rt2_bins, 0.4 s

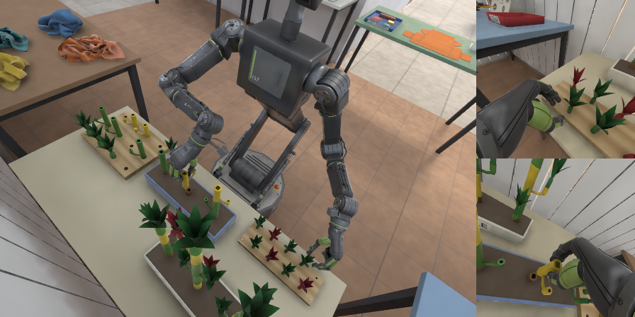R 520 -1 163, 5 1 -100, 97 -23 5, 18, tips 15 30 124, 24 65 125, 6 61 126, -10 42 56, -22 42 51. L 385 517 33, 55 -32 -77, -51 -86 -1, 28, tips 15 -25 125, 24 -68 125, 6 -68 125, -10 -41 66, -21 -39 60. Base. Camera 801 367 872, -53 -31 -79, -64 76 13

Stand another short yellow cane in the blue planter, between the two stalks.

0 126 131 125 124 128 124 249 128 128 128 128 128 128 128 128 128 128 128 128 128 128 129 128 128 128 128 128 128 179 128 128 128 128 128 128 128 128 128 128 128 128 128 128 128 128 128 128
